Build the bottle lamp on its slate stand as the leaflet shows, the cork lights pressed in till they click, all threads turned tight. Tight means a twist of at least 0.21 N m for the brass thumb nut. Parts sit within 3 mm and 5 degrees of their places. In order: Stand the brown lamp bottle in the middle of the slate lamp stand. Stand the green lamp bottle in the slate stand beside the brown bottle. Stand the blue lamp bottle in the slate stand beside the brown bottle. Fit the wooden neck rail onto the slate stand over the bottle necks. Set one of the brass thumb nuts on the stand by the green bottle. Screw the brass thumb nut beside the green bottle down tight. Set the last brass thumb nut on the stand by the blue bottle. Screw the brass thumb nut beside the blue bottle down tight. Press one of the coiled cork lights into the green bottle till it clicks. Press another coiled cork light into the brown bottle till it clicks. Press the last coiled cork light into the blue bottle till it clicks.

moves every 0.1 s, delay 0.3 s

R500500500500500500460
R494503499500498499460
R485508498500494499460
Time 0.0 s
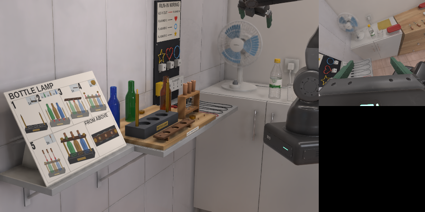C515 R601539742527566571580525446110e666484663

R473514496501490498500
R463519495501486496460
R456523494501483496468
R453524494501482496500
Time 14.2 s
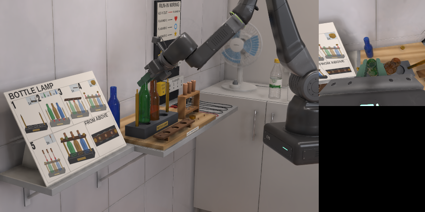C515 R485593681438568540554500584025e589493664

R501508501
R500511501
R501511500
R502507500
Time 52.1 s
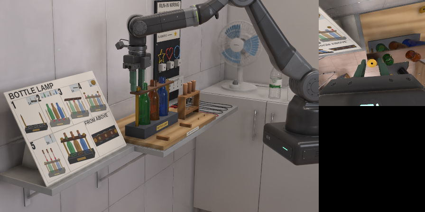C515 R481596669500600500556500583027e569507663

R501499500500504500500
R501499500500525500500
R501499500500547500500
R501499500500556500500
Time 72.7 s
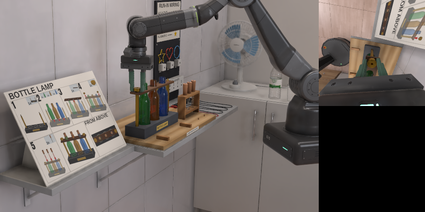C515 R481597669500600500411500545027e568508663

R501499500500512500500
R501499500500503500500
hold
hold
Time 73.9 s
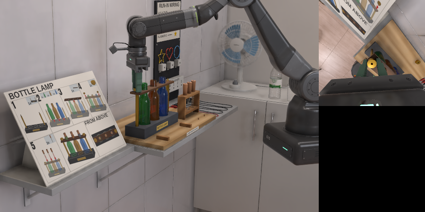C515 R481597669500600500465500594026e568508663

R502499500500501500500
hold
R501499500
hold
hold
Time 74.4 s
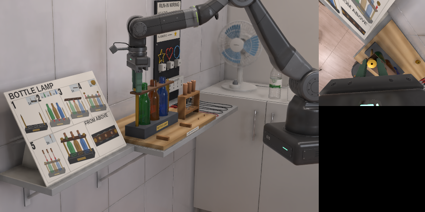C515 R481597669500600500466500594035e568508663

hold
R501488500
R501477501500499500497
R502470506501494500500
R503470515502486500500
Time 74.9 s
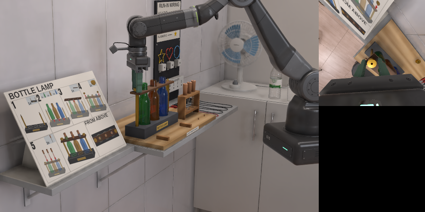C515 R481597669500600500466500594035e569507663

R504480532504473500500
R504493548506461500500
R504500554507456500500
R505500554507455500500
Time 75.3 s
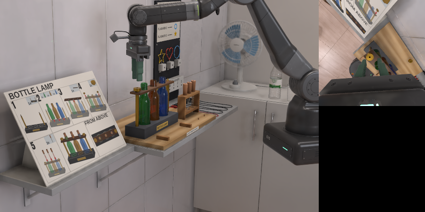C515 R481585674499600502451498587032e572504666

R505499553507455501500
R504499553507455501500
R504499554507455500500
R504498553507456500500
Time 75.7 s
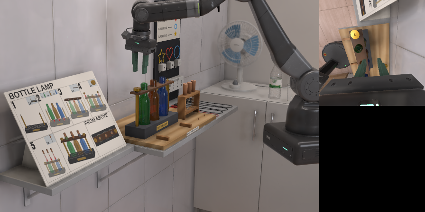C515 R483584698495599511408491537032e574502675

R504498552507456500500
R504500550507455500500
R503505546507455501500
R503511539507457501500
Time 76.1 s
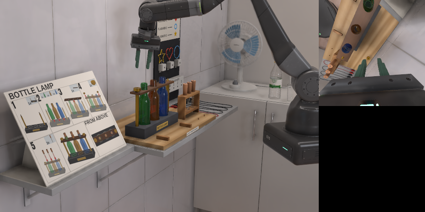C515 R484584722486598514405491470032e577501684

R503523532506467500500
R503535524504477500500
R502545514502485500500
R501549505502491501500
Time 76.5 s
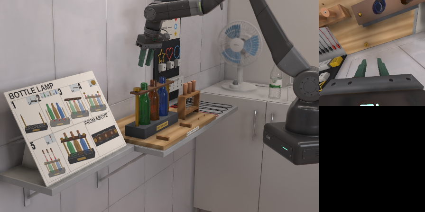C515 R486588742477597511444496417032e576504694

R501552500502494501500
R501551499501494500500
R501546499501494500500
R500540500501495500500
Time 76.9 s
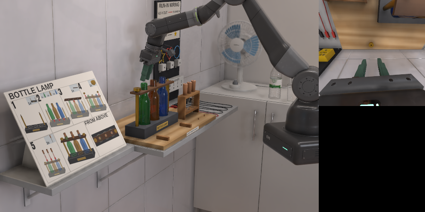C515 R486609747474596509462499407032e570510698

R499530500
R498520501
R499509500
hold
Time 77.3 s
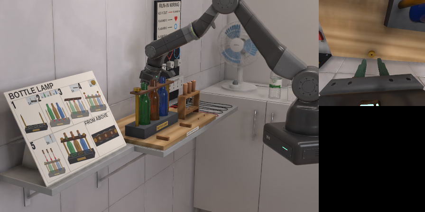C515 R485629747474596508470500405032e563518701

hold
hold
hold
hold
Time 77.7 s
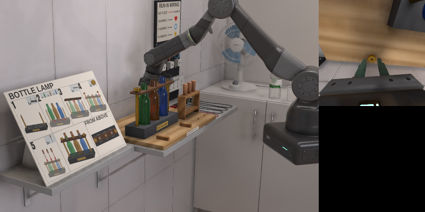C515 R485633747474596508470500405032e561520702

R498506500
R496514501
R496516501500500501500
R497514501
R499507500
R500502500
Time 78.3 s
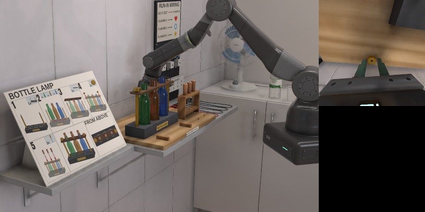C515 R483638748474596508470500405032e559524703

hold
R501499499500500500468
hold
hold
hold
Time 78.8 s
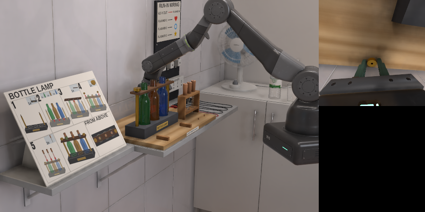C515 R482641748474596508470500405032e558525703

hold
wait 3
R504490499
R506479498501499500500
R507469497501496500500
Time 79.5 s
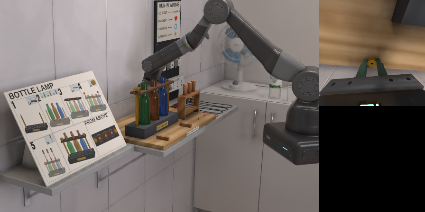C515 R482641748474596508470500405026e558525703

R506462497500492500500
R505455498500485500500
R503451498500478500500
R501449497499475500500
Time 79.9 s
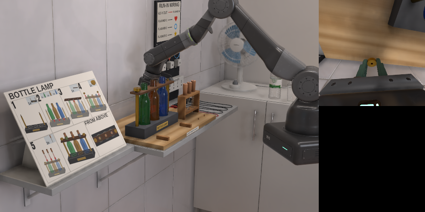C515 R485628747473596507476500403026e563517701

R501449497499475500500
R502449497500475500500
R504450495500473500500
R509456489500470499500
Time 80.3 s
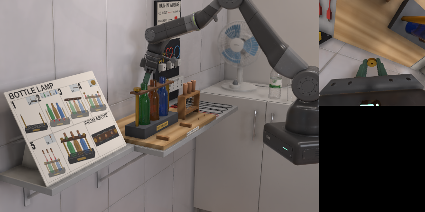C515 R485607746472596497512500401026e571510701

R514463484500467500500
R518474480500464500500
R520484480500461500500
R522492477500460500500
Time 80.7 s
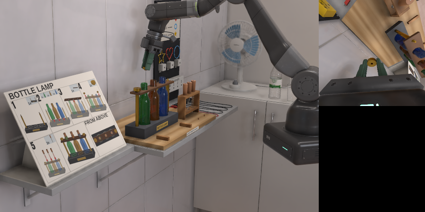C515 R488587742477596485555500416026e577505700

R525495475500461499500
R527497473500461499500
R527499473500460500500
R527500475500460500500
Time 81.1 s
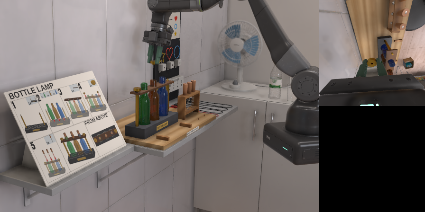C515 R498583732489596475593500462026e580502698

R525504477500463500500
R517514485500473500500
R508523494500484500500
R503524499500493500500
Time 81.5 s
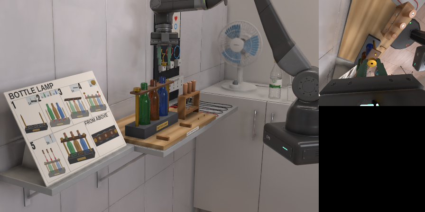C515 R509583721506596473598500521026e583499692

R501518499500498500500
R501509499
hold
hold
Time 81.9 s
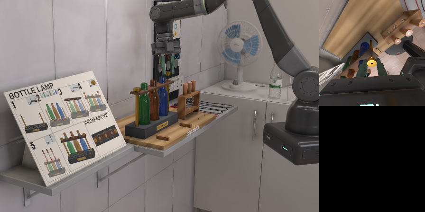C515 R511593720510596474593500536026e580501692

R502501500
R502504500
R501505499
R501504499
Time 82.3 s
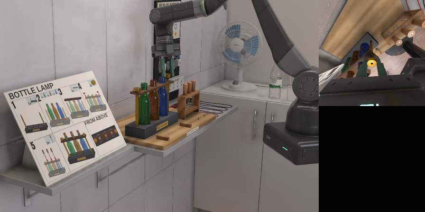C515 R511594720510596474593500536026e580501693

hold
R502500500
hold
hold
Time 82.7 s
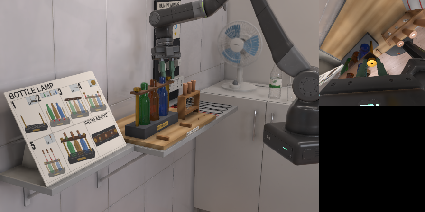C515 R511596720510596474593500536026e579501693

R502500500500500500510
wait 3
R501498499504500502500
R501496500511500505500
R501496500516500506500
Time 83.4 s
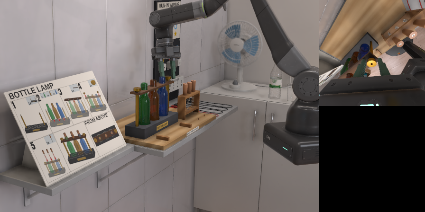C515 R511597720510596474593500536036e579502693

R501498499517500507500
R500500500513492506500
R501500500506480503500
R501499500502479501464
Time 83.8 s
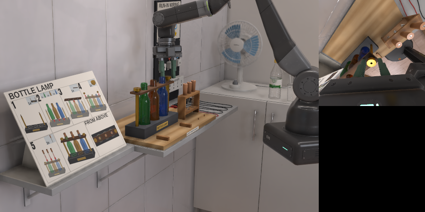C515 R511596720503600491594500535036e585497687

R501499500500489501500
R502499499500497500500
hold
hold
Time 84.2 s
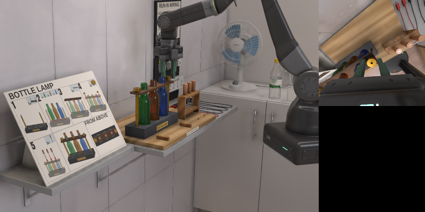C515 R510596720500600500583500556036e586495685

hold
R502499499500513500500
R502499499500537500500
R502499499500553500500
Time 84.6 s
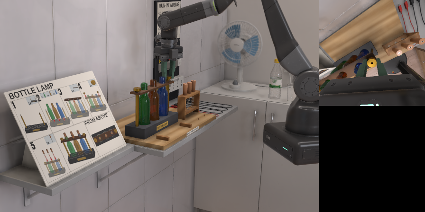C515 R510596720500600500582500557027e586495685

R502499499500558500500
R502499500499558500500
R502499500499558500500
R502499500500558500500
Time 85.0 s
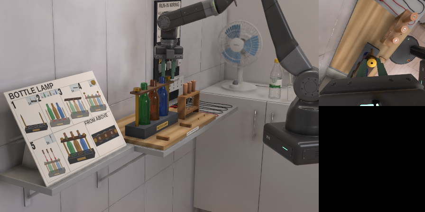C515 R510596720500600500600500491027e586495685

R502499500500558500500
R502499500500559500500
R502499500500559500500
R502499500500558500500
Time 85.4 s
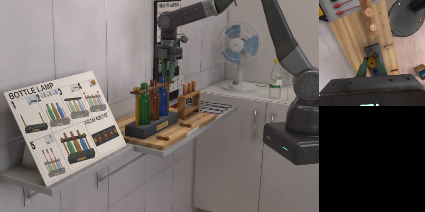C515 R510596720499600500556500417027e586496685

R502499500500558500500
R502499500500558500500
R502499500500558500500
R502499500500558500500
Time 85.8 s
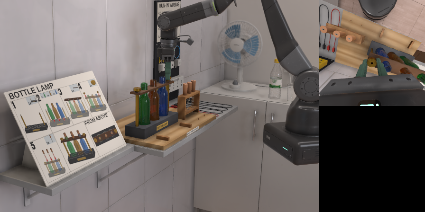C515 R510596720500600501470500405027e586496685

R502499500500558500500
R502499500500558501500
R502499500500559501500
R502499500500559500500
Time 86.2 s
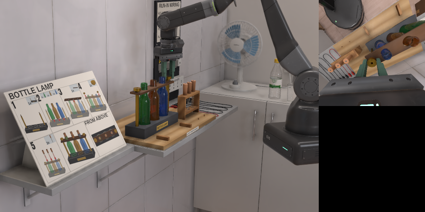C515 R510596721500600500407500463027e586496685

R502499499500558500500
R502499499500558501500
R502499499500558501500
R502499499500558501500
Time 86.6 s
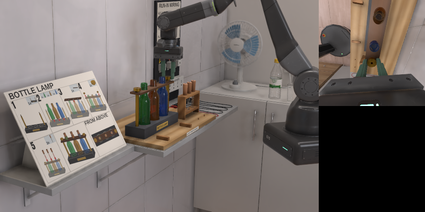C515 R510596720500600500413500549027e586496685

R502499499500558500500
R502499499500545500510
R502499499500521500508
R502499499500505500500
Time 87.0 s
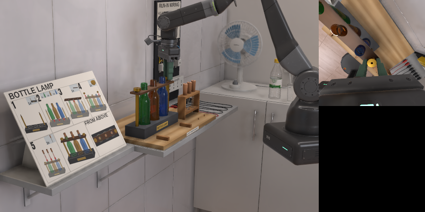C515 R510596720500600500483500599027e586496685

hold
hold
hold
R501500500500487500500
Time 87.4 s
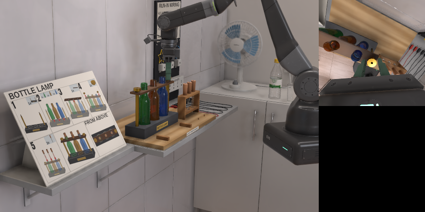C515 R511596720500600500502500600035e586496685

R501499500500463500500
R501499500500447500500
R501499500500443500500
R501499500500443501500
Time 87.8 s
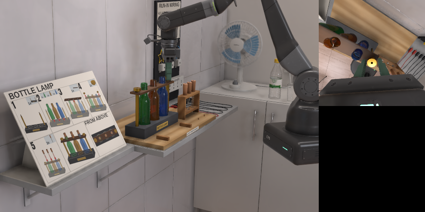C515 R511596720500600500476500597035e586496685

R501499499500442501500
R502499499500442500500
R501499499501443500500
R501499500501443500500
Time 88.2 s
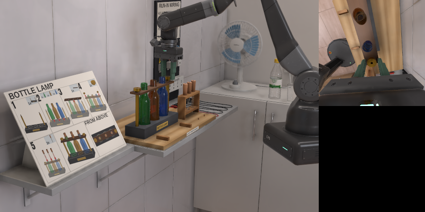C515 R511596721500600500409500542035e586496685

R501499499500442500500
R501499499500442500500
R501499500500442500500
R501499499500442500500
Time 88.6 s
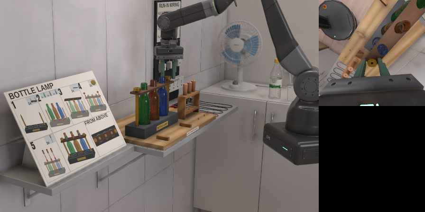C515 R510596721500600500410500457035e586496685

R501499499500443500500
R501499499501443500500
R501499499501442500500
R502499499500442500500
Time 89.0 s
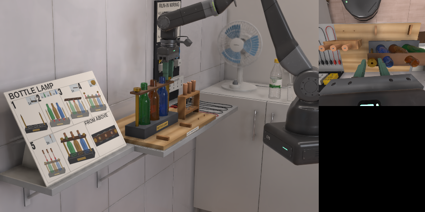C515 R510596720500600500477500403035e586496685

R502499499500442500500
R502499499500442500500
R501499499500442500500
R501499499500443500500
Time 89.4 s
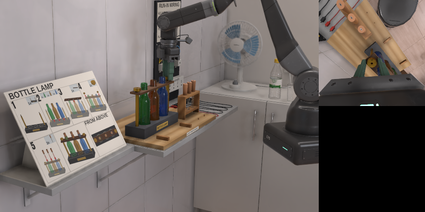C515 R510596720500600500561500421035e586496685

R502499499501443501500
R502499500500442501500
R502498500500442500500
R501499500500456500465
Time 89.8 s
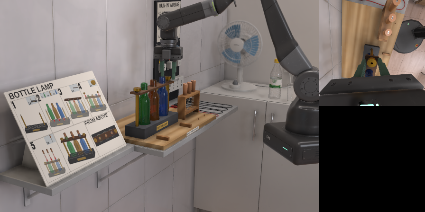C515 R510596720500600500600500498035e586496685

R501499499500479500500
hold
hold
hold
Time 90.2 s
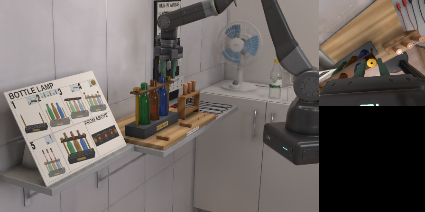C515 R511596720500600500582500557035e586496685

hold
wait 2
R502499499500525500500
R502499499500550500500
R502499499500557500500
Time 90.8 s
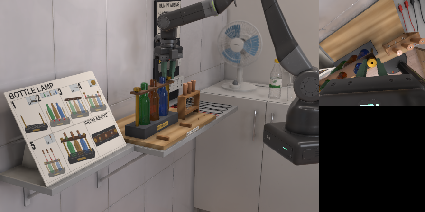C515 R510596720500600500582500557027e586496685

R502499499500558500500
R502499500500558500500
R502499500500558500500
R502499500500558500500
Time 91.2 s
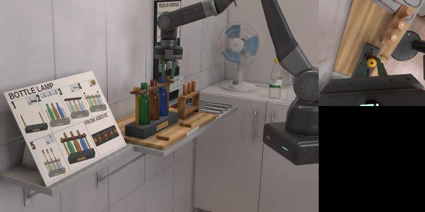C515 R510596720500600500598500479027e586496685

R502499500500558500500
R502499500500558500500
R502499500500558500500
R502499500500558500500
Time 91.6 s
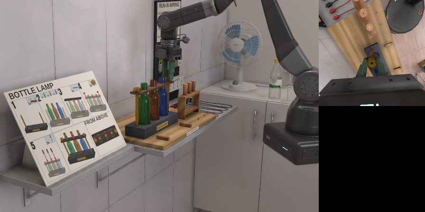C515 R510596720500600500546500411027e586496685

R502499500500558500500
R502499500500559500500
R502499500500559500500
R502499500500558500500
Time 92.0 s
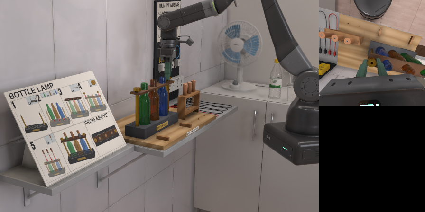C515 R510596720500600500460500408027e586496685

R502499500500558500500
R502499499500558500500
R502499499500558500500
R502499499500558500500
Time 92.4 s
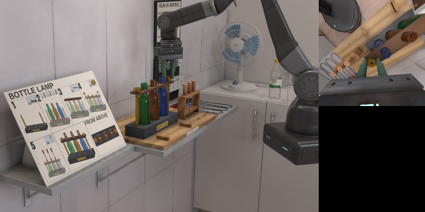C515 R510596721500600500404500474027e586496685

R502499499500558500500
R502499499500558501500
R502499499500558501500
R502499499500558500500
